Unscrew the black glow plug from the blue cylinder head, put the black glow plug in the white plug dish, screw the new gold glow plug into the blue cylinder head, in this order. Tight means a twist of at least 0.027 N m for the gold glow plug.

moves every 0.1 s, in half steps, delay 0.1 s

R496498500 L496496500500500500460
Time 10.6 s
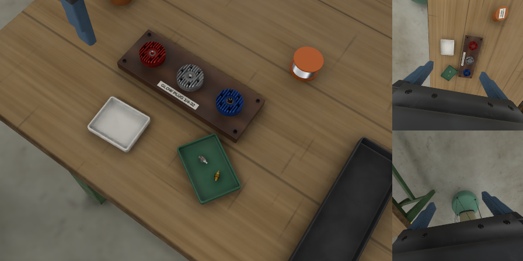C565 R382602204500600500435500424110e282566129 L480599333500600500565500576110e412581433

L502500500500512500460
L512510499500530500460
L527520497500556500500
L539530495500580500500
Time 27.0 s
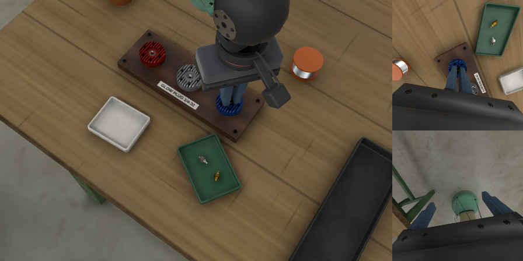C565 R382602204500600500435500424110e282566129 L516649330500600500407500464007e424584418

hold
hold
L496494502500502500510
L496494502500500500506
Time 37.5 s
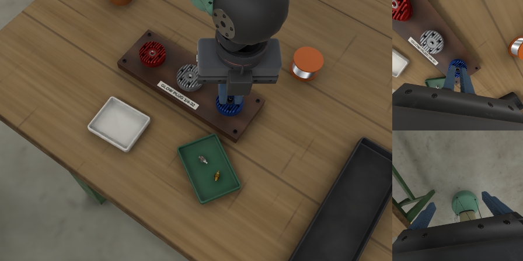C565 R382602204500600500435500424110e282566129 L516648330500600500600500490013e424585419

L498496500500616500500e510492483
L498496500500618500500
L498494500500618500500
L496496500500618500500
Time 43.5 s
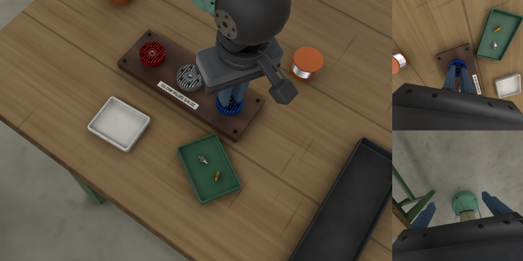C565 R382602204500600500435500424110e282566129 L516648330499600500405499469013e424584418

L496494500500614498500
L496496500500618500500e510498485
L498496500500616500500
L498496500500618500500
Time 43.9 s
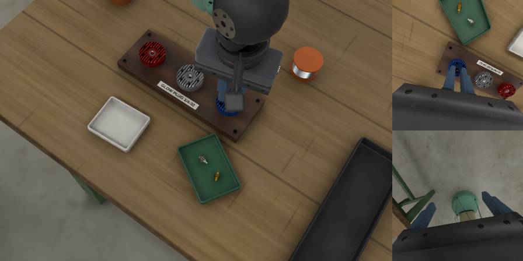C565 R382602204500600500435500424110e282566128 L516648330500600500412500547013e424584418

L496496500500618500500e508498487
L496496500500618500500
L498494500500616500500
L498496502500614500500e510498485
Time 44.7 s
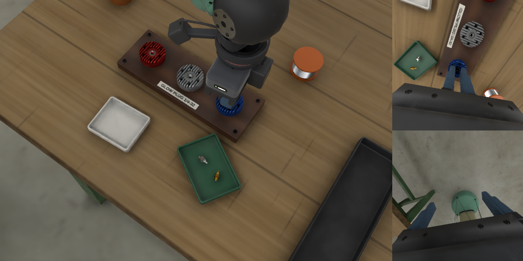C565 R382602204500600500435500424110e282566128 L516648330500600500556500583013e424585418

L496496500500618500500e512496481
L498496500500618500500
L498494500500614500500
L496496500500616500500e510498485
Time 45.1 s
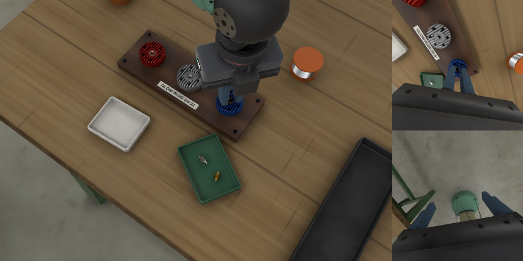C565 R382602204500600500435500424110e282566129 L516648330500600499599500514013e424585418

L496496500500618498500
L498496500500618498500
L498498502500616500500e510500485
L498496500500618500500
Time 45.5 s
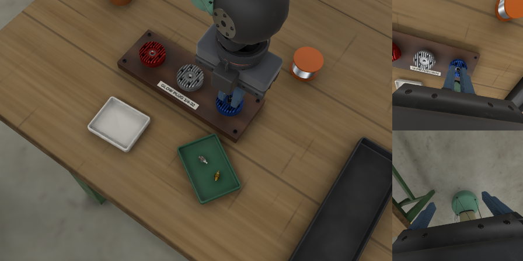C565 R382602204500600500435500424110e282566129 L516648330500600500577500436013e424586419

L496494500500618500500e508494487
L496496500500618500500
L496494500500618500500
L498496500500616498500e510500485
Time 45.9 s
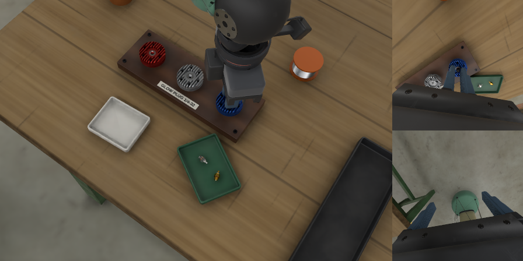C565 R382602204500600500435500424110e282566128 L516648330499600500504500400013e424586418

L498498500500618498500
L498496500500590500500
L496496502500542500500
hold
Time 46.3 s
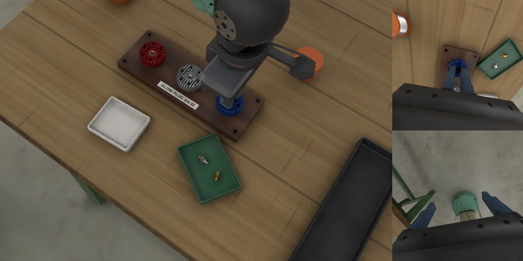C565 R382602204500600500435500424110e282566129 L516648330500600500438500421013e424586418

hold
L498496500500500500487
hold
hold
hold
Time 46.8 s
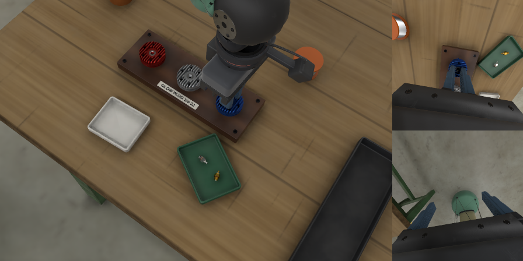C565 R382602204500600500435500424110e282566129 L516649330500600500437500422010e424587418

hold
L496496500500484500500e510488483
L496496500500460500500
L496496500500430500500
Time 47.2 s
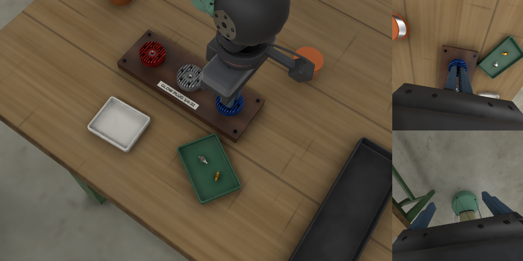C565 R382602204500600500435500424110e282566129 L516649330500600500440500420008e424586418

L496496500500404500500
L498496502500390500500e510496485
L498496502500386500500
L498496502500384500500
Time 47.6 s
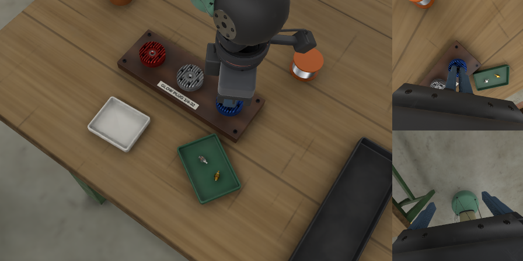C565 R382602204500600500435500424110e282566129 L516649330500600500498500400008e424586418

L498496502500382500500e508494487
L498496502500382500500
L496496502502384500500
L496496502502384500500e512494481
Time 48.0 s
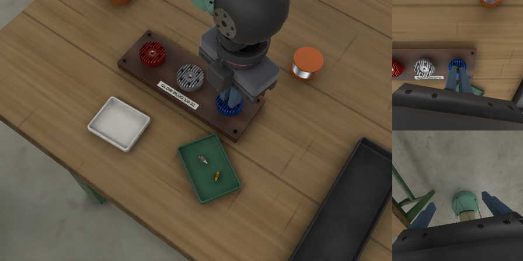C565 R382602204500600500435500424110e282566129 L516649330500600499573499432007e424585419

L496496502500382500500
L496496502500384500500
L496496502500384502500e512494481
L496496502502382502500
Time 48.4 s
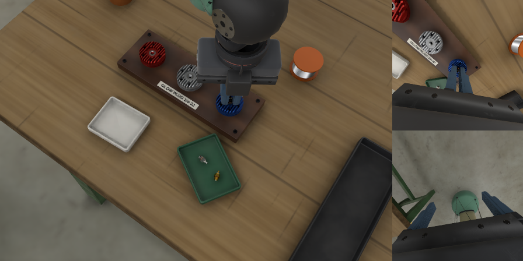C565 R382602204500600500435500424110e282566129 L516649330501600499600499508007e424586419

L496496502502384500500
L496496502500384500500e510494485
L496496502500382500500
L496496502500382500500
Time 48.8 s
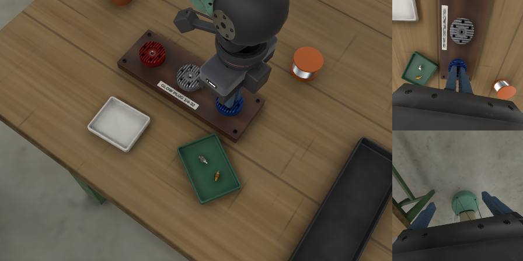C565 R382602204500600500435500424110e282566129 L516648330500600500560500580007e424585418

L496496502500382500500e512494481
L496496502500386500500
L496496502500384502500
L496496502500382502500e512494481
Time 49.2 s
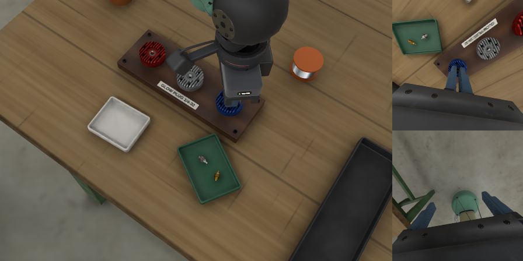C565 R382602204500600500435500424110e282566129 L516648330501600500482500598007e424584418

L496496502500384500500
L496496502502382500500
L496496502500382500500e512492481
L496496502500384500500
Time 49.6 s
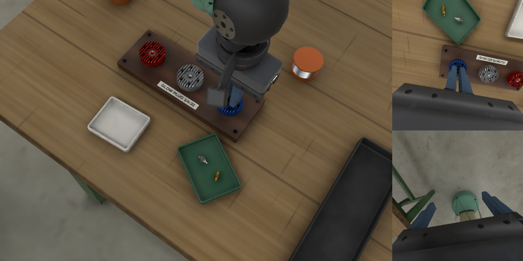C565 R382602204500600500435500424110e282566129 L516648330500600500414500551007e424585418

L496496502500382500500
L496496502500382500500e512494481
L496496502500400500500
L496496502500444500500
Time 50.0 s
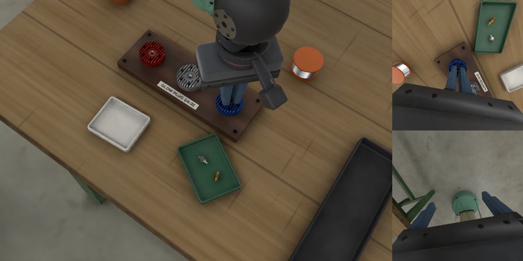C565 R382602204500600500435500424110e282566129 L516648330500600500405500470007e424584418

hold
hold
L496496502502502500510
L496496502502502500506
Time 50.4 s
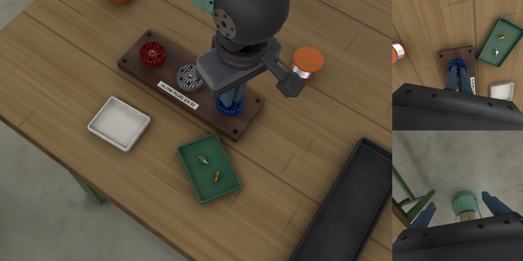C565 R382602204500600500435500424110e282566129 L516648330500600500415500448007e424584418

hold
hold
hold
L498496500500520500500
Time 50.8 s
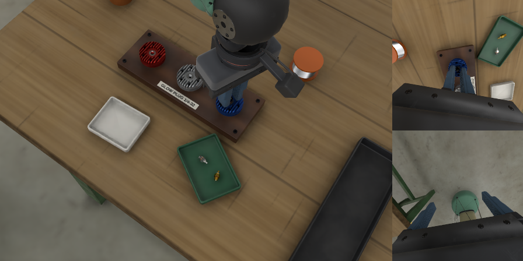C565 R382602204500600500435500424110e282566129 L516648331500600500415500448013e424584418

L498494500500544500500
L496494500500574500500
L496496500500596500500e508494487
L498496500500610500500
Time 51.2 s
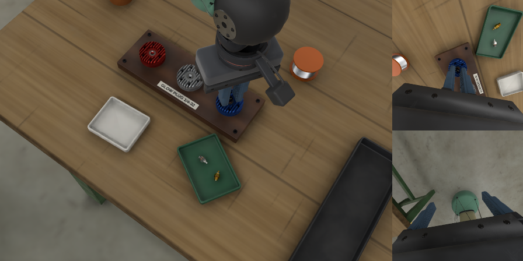C565 R382602204500600500435500424110e282566129 L516648330500600500403500475013e424584418

L498494500500614500500
L496496500500614500500e510498485
L496496500500614500500
L496496500500614500500
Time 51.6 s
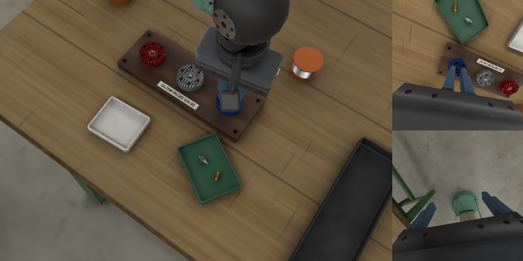C565 R382602204500600500435500424110e282566128 L516648330500600500415500552013e424584418

L498496500500614500500e508498487
L498496500500612500500
L498494500500616500500
L496496502500614500500e510496485
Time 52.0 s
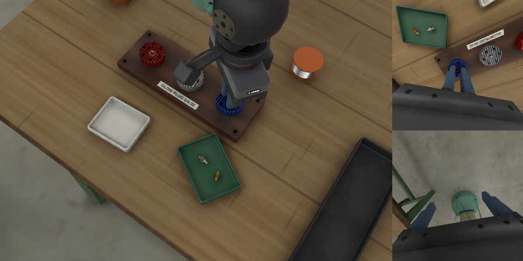C565 R382602204500600500435500424110e282566129 L516648330500600500480500598013e424584418

L496496500500614500500
L498494498500600500500
L496498500500560500500
hold
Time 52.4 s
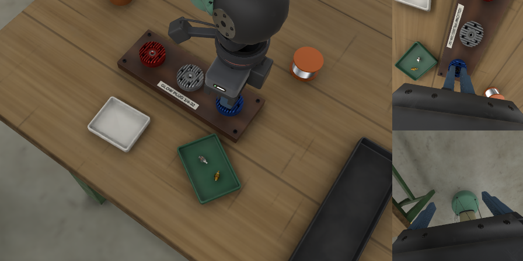C565 R382602204500600500435500424110e282566129 L516648330500600500556500583013e424585418

hold
hold
L498496500500500500487
hold
hold
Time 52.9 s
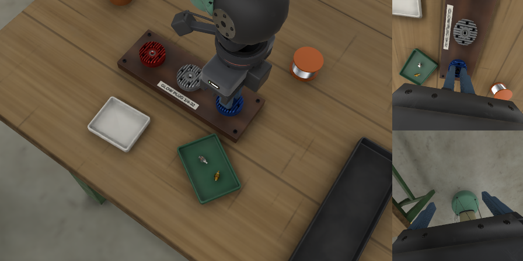C565 R382602204500600500435500424110e282566129 L516649330500600500563500578013e424585418

hold
L496494500500492500500
L496496500500472500500
L496496502500446500500e510494485
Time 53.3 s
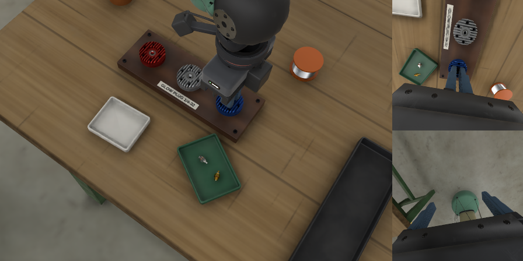C565 R382602204500600500435500424110e282566129 L516649330500600500561500579008e424585418

L498496502500416500500
L498496502502396500500e510492483
L498496502502386500500
L496496500500386500500e510490483
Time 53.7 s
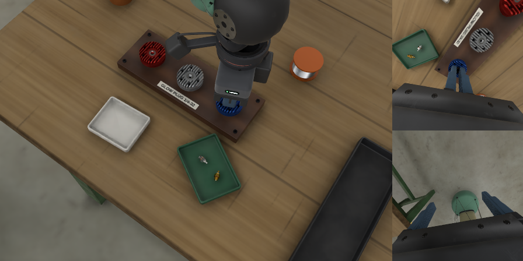C565 R382602204500600500435500424110e282566128 L516649330500600500511500599008e424585418

L496496500500386500500
L498496500500386498500
L498496502500386498500
L496496502500388500500e508492487
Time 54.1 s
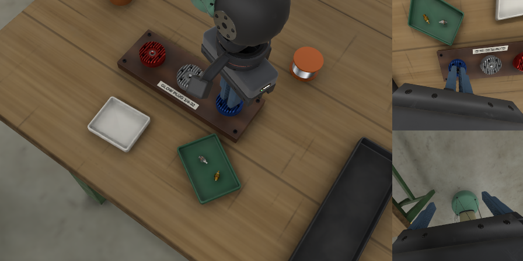C565 R382602204500600500435500424110e282566129 L516649330500600500435500576008e424584418

L496496502500386500500
L496496500500386500500
L496492500500386500500e510492483
L496490500500386500500
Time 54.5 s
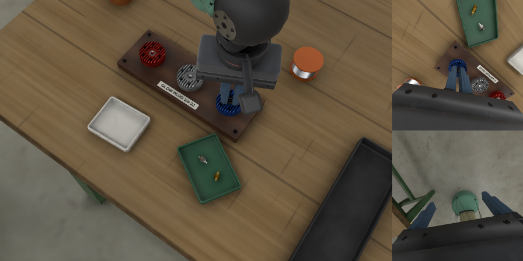C565 R382602204500600500435500424110e282566128 L516649330500600500400500505008e424584418

L496488500500414500500
L496488502500458500500
hold
hold
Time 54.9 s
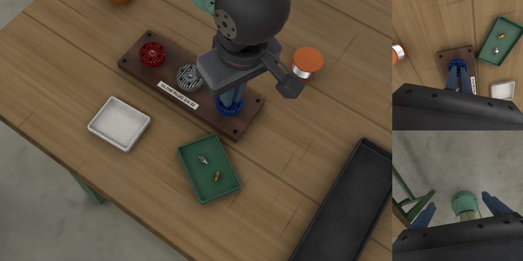C565 R382602204500600500435500424110e282566128 L516648330500600500414500448007e424584418

L496490500500500500510
L496492500500500500506
hold
hold
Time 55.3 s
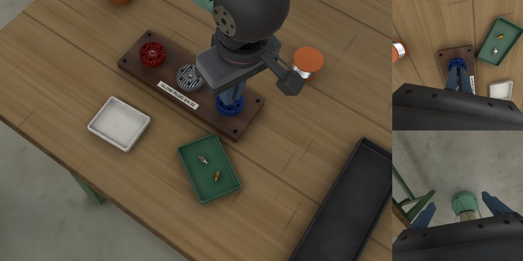C565 R381602204500600500435500424110e282566128 L516647330500600500415500448012e424584418

hold
L498498500500514500500
L496500500500536500500
L496500502500566500500e508496487
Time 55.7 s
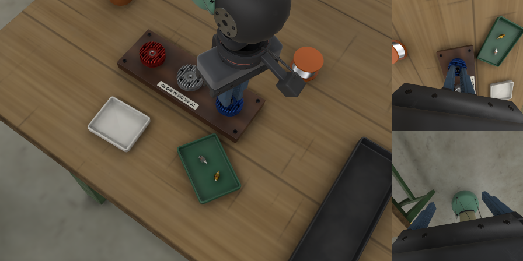C565 R382602204500600500435500424110e282566129 L516648330500600500413500451013e424584418

L498498502500592500500
L498494500500606498500
L496496500500612500500e508496487
L496496500500612500500
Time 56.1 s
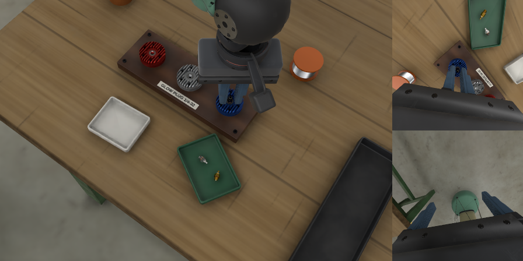C565 R382602204500600500435500424110e282566129 L516648330500600500400500508013e424584418

L498496500500612500500
L498496500500614500500e508498487
L498496500500612500500
L496494500500612500500
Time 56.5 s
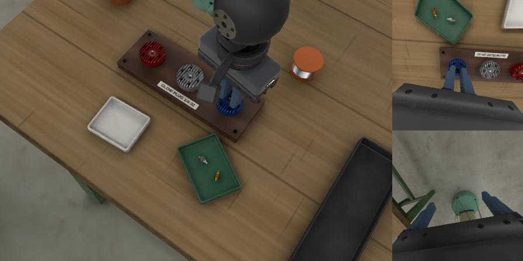C565 R382602204500600500435500424110e282566128 L516649330500600500437500578013e424584418

L496496502500614500500e510498485
L496496500500612500500
L498494498500612500500
L496496500500612500500e510498485
